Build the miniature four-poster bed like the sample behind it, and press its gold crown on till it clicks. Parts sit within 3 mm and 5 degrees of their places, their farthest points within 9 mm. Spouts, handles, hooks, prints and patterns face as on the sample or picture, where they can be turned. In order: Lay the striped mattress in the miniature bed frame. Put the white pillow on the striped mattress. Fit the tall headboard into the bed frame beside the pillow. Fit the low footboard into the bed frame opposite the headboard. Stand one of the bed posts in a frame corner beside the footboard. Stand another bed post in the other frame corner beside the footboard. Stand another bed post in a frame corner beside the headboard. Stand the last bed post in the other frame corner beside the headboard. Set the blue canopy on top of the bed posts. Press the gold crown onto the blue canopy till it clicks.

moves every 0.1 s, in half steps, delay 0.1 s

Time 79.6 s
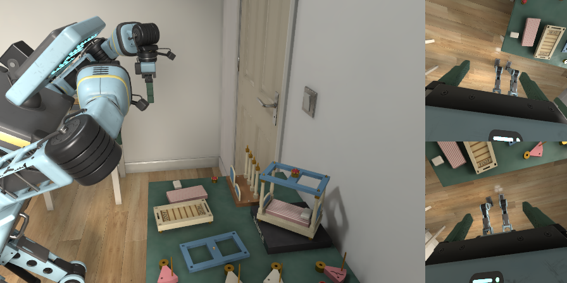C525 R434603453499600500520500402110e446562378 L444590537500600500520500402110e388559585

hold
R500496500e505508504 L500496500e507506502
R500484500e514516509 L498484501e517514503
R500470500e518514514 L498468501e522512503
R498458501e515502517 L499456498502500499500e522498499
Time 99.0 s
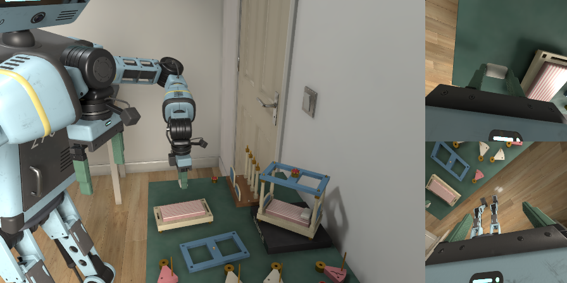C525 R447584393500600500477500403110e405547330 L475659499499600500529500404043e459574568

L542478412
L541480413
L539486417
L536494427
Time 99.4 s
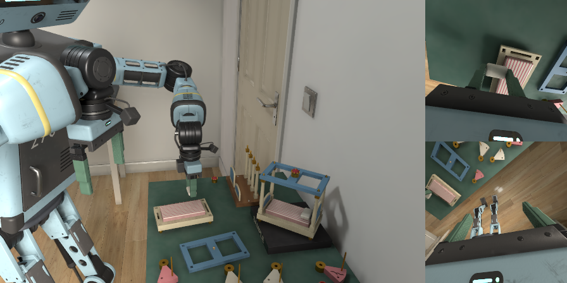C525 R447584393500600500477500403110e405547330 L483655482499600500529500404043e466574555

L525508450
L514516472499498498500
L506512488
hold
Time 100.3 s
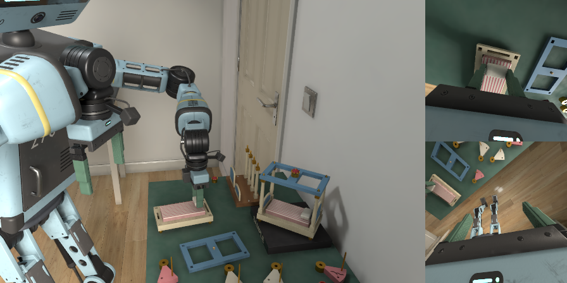C525 R447584393500600500477500403110e405547330 L488659472500600500529500404043e470578543

L500512500500500500513
hold
hold
hold
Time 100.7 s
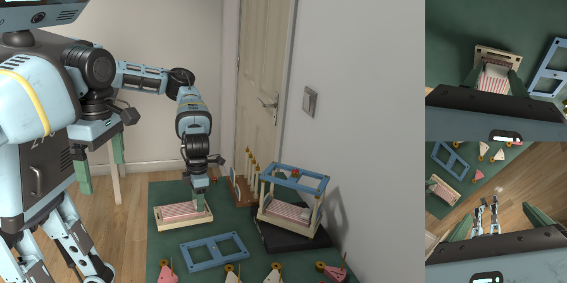C525 R447584393500600500477500403110e405547330 L488661472500600500529500404056e470579543

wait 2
L500484500
L504466505500500500523
L514458522
L526460543500502500500
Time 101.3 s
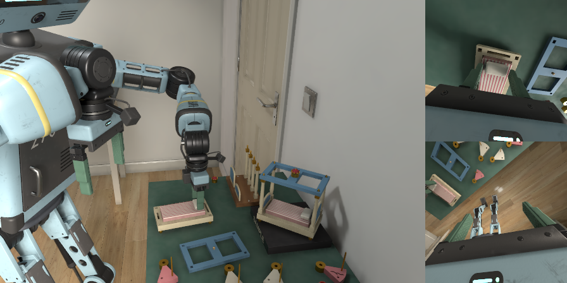C525 R447584393500600500477500403110e405547330 L488656473500600500529500404069e470575545

L541468567500504500500
L551476584500506500500
L556482593500508500500e480478554
L556484593500510500500
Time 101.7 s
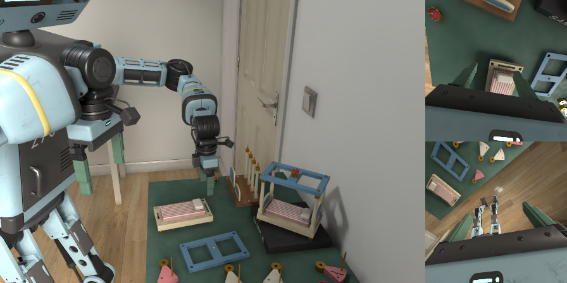C525 R447584393500600500477500403110e405547330 L498650489500600500526500403079e466571557

L557486592500508500500
L556490590501508502500
L555494589502508499500
L549502581502506499500
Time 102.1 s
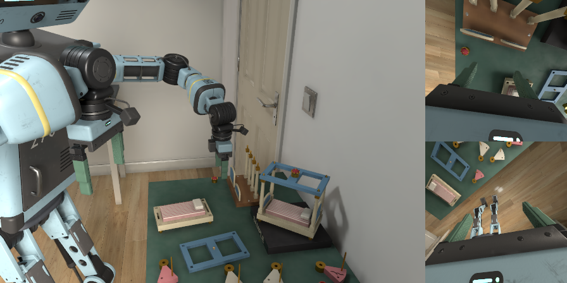C525 R447584393500600500477500403110e405547330 L510647508500600500519500402079e462569565

L535514558500504500500
L522520533
L509516513
hold
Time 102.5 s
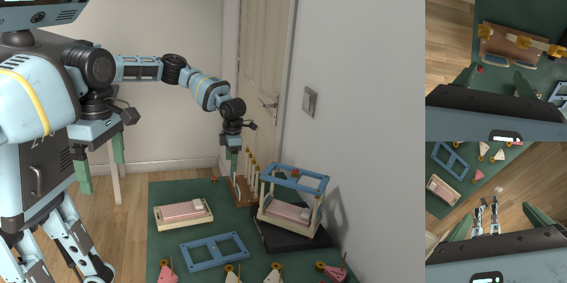C525 R447584393500600500477500403110e405547330 L517650520500600500517500401079e461571567

L500500500
hold
L500502500
L500512500
L502526499
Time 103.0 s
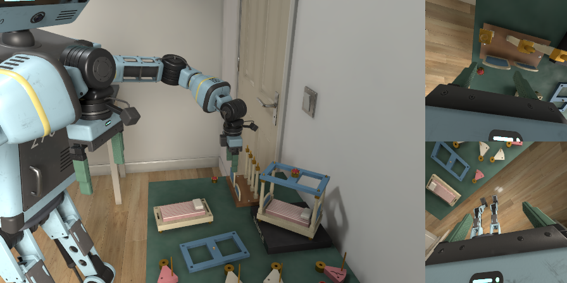C525 R447584393500600500477500403110e405547330 L517650520500600500517500401079e461571566

L502540499
L502546499
L500538500
L500524500
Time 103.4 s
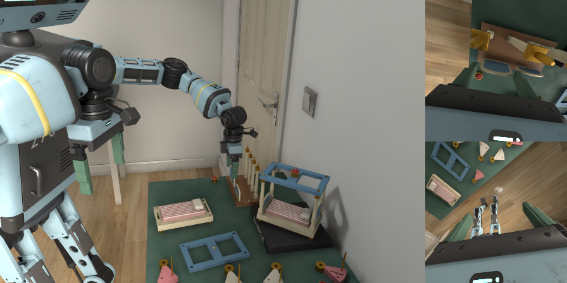C525 R447584393500600500477500403110e405547330 L518659519500600500517500401079e462575564

L500512500
L500504500
hold
L500498500500500500479
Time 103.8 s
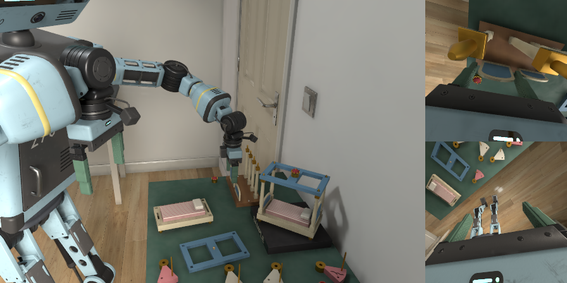C525 R447584393500600500477500403110e405547330 L518661519500600500517500401079e462576564

hold
hold
hold
L500498500
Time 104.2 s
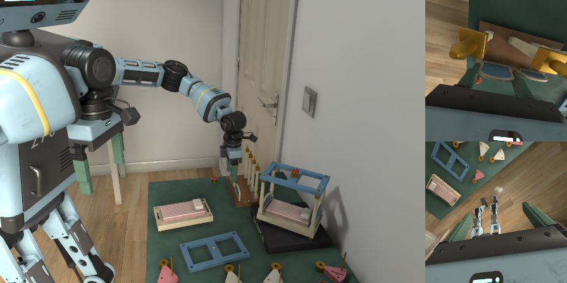C525 R447584393500600500477500403110e405547330 L518661519500600500517500401067e462576564

L500490500
L500478500
L499466498
L492458493e500474507
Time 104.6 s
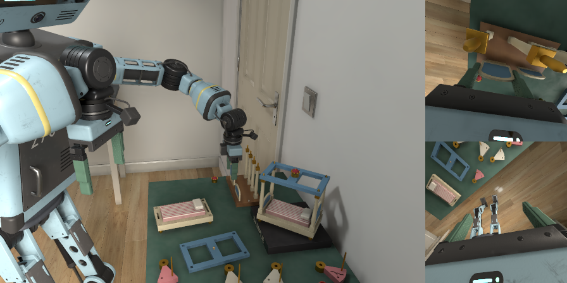C525 R447584393500600500477500403110e405547330 L518657519500600500517500401067e461574565

L475460476
L458466459501498502500
L444480444501494502500
L439486430500492500500
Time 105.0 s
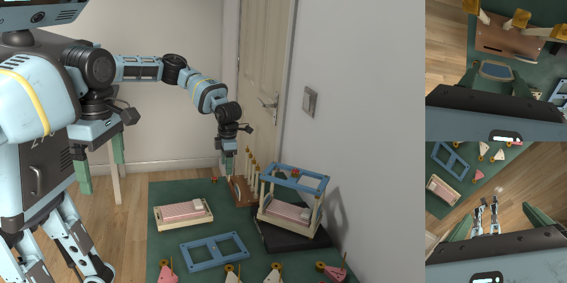C525 R447584393500600500477500403110e405547330 L509649511500600500519500402067e461570566

L442490421500492500500
L451492412500492500500
L462492407500492500500
L470494405498492501500e530500439
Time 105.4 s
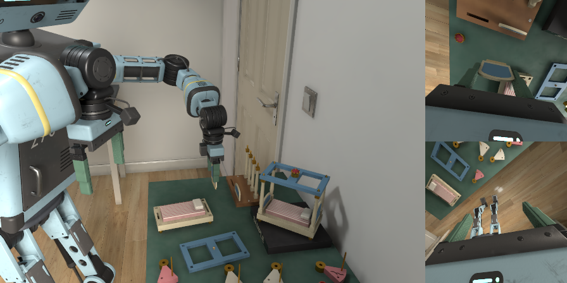C525 R447584393500600500477500403110e405547330 L498647493500600501525501403067e465570559

L477500408498492501500
L483508419500494500500
L489516444
L493522470
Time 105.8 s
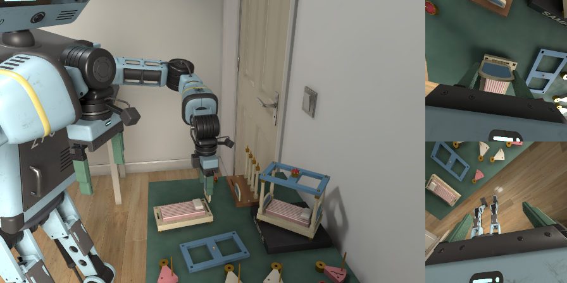C525 R447584393500600500477500403110e405547330 L494649476500600501529501404067e470572546

L497516490
hold
L500500500
L500500500500498500500
L500500500
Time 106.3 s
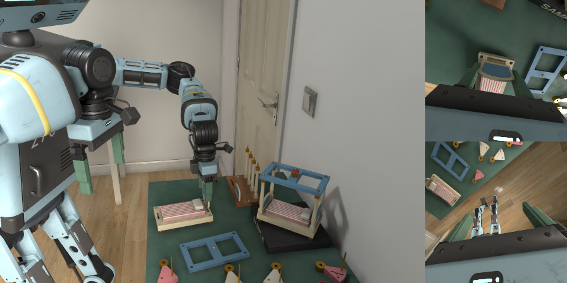C525 R447584393500600500477500403110e405547330 L494651474500600500529500404067e470573544

hold
L500502500
L500508500
L500514500
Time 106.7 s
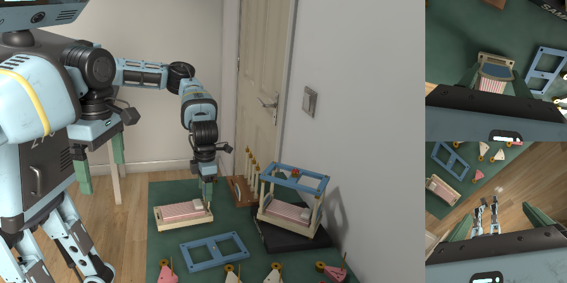C525 R447584393500600500477500403110e405547330 L494652474500600500530500405067e470573544

L500516500
L500512500
L500510500
L500508500
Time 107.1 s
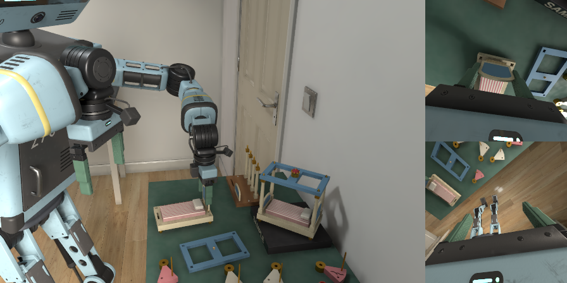C525 R447584393500600500477500403110e405547330 L494654474500600500530500405067e470575544

L500506500
hold
hold
L500508500
L500514500
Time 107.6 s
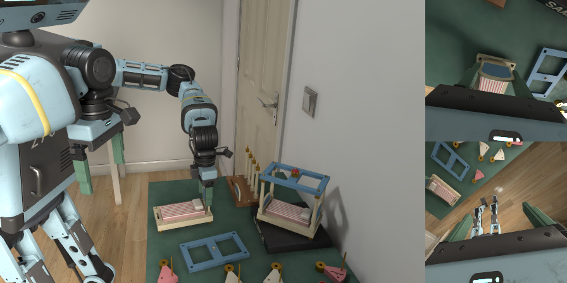C525 R447584393500600500477500403110e405547330 L494655474500600500530500405067e470575543

L500518500
L500518500
L498520501
L498526501
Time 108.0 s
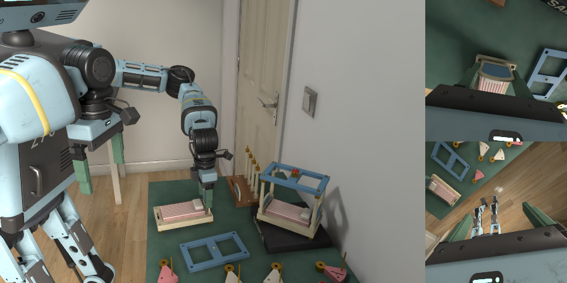C525 R446584393500600500477500403110e405547330 L494657474500600500530500404067e470576543

L500528503
hold
hold
hold
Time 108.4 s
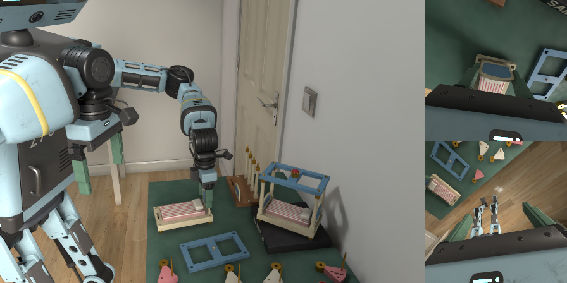C525 R446585393500600500477500403110e405548330 L494657474501600500530500404067e470577543

L500516503
L498504501500500500510
L498502501
hold
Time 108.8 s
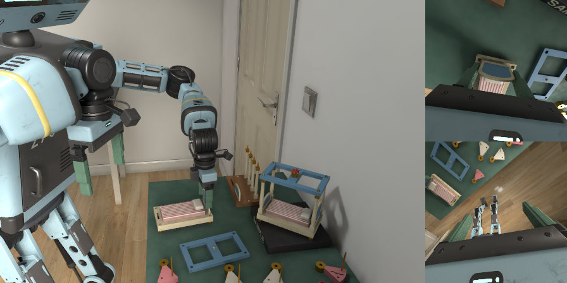C525 R447585393500600500477500403110e405548330 L494658474500600500530500404077e470577543

hold
L500496500
L500486500
L500470500
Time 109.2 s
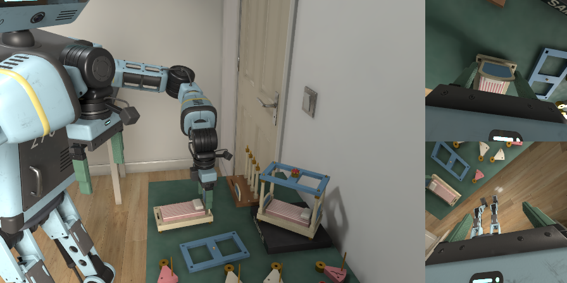C525 R447584393500600500477500403110e405547330 L494656474501600500530500404077e470576544

L500454500
L502448503
L516460515
L530478528501502502503
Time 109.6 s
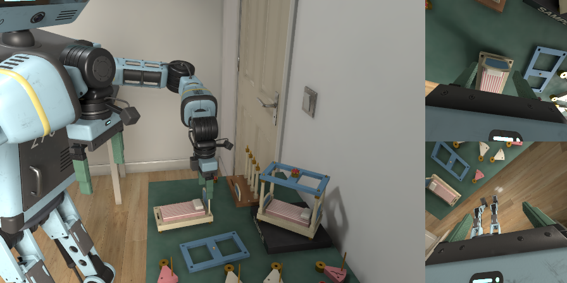C525 R447584393500600500477500403110e405547330 L495646476501600500530500404077e470571546

L550496545501506502500
L564510557498508501500
L569520564498510501500e495502516
L569526564500512500500
